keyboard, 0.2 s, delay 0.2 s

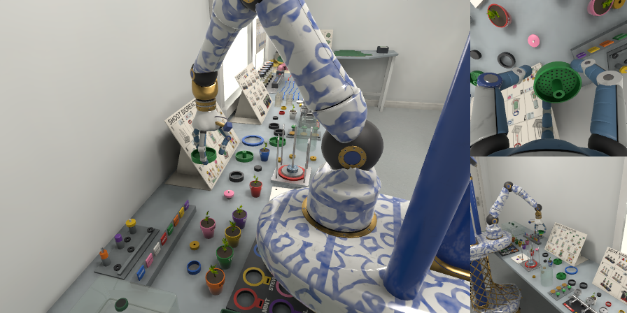R -93 415 785, -1 100 0, -96 -1 -28, 77, tips 0 -39 145, 45 21 146, -46 22 147. Base. Camera 602, -1 48 88, 100 2 0

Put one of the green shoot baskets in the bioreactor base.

> d45 r16 w19 e5 x15
